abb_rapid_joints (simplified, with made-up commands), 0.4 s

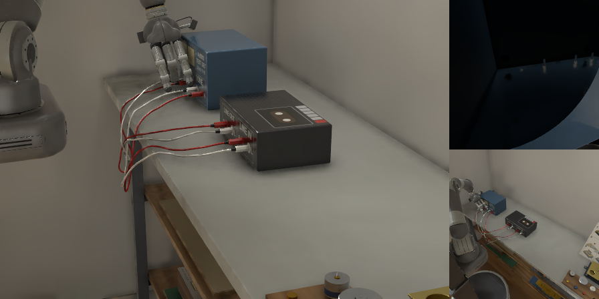R joints -62 53 -20 70 -23 77 126, 533 457 31, 15 -26 -95, -16 -96 24, 5, tips 0 -17 157, 30 95 176, 0 12 159, -30 94 176. Torso joints 715. Base. Camera -21 -1443 571, 32 88 -35, 94 -35 -1
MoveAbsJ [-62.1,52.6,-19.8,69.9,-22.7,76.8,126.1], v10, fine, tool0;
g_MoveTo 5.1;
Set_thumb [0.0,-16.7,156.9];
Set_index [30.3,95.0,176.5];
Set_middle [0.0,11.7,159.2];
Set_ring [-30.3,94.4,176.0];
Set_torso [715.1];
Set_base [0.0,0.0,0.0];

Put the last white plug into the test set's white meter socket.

MoveAbsJ [-62.9,52.8,-20.7,69.8,-23.5,76.2,127.3], v20, fine, tool0;
g_MoveTo 0.0;
Set_thumb [0.0,-8.4,152.3];
Set_index [30.3,94.9,176.6];
Set_middle [0.0,-1.9,151.5];
Set_ring [-30.3,94.1,176.2];
